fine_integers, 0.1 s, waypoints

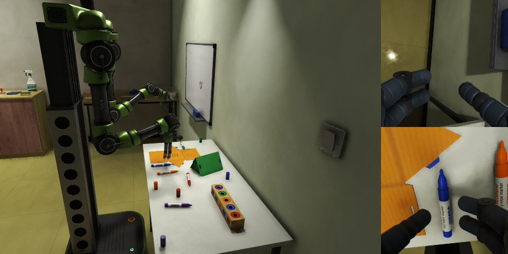R 380 -44 836, -10 1 -99, -5 -100 0, 29, tips 0 -23 145, 12 23 147, -12 23 147. L 478 471 980, 41 35 -84, 90 -2 43, 29, tips 0 24 145, 12 -22 146, -12 -22 146. Base. Camera 209 -1281 1458, 23 91 -34, 97 -24 3
38003,-4366,83560,-31316,771,1645,2859,0,-2302,14522,1151,2274,14672,-1152,2260,14672,47787,47079,98031,20262,21584,8609,2910,0,2388,14522,1151,-2231,14648,-1152,-2231,14647,0,0,0

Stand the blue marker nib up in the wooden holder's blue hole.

36683,-4242,80113,-31351,803,1593,2800,0,-2328,14528,1152,2202,14605,-1151,2302,14605,47781,47073,98025,20255,21532,8697,2931,0,2414,14587,1151,-2267,14657,-1152,-2267,14657,-22,-13,1
